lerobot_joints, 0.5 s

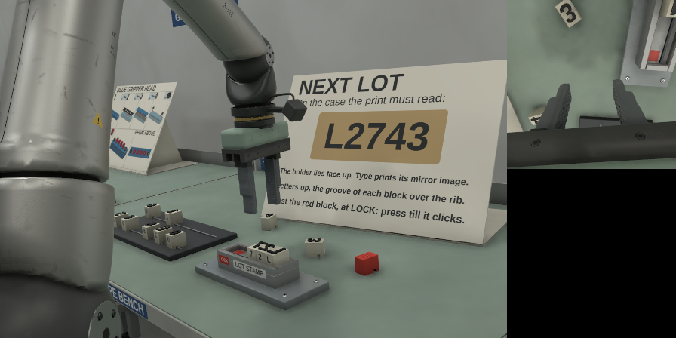R joints -39 20 -11 101 4 60 107, 468 245 935, 0 0 -100, -99 -15 1, 47. Torso joints 417. Camera -65 -405 1150, 61 77 -19, 76 -64 -10
{"j1.pos": -38.9, "j2.pos": 20.4, "j3.pos": -11.3, "j4.pos": 100.9, "j5.pos": 4.4, "j6.pos": 59.5, "j7.pos": 107.1, "grip.pos": 43, "t1.pos": 416.8}

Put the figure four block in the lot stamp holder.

{"j1.pos": -37.9, "j2.pos": 37.1, "j3.pos": -8.2, "j4.pos": 76.9, "j5.pos": 5.3, "j6.pos": 66.1, "j7.pos": 101.6, "grip.pos": 43, "t1.pos": 416.8}
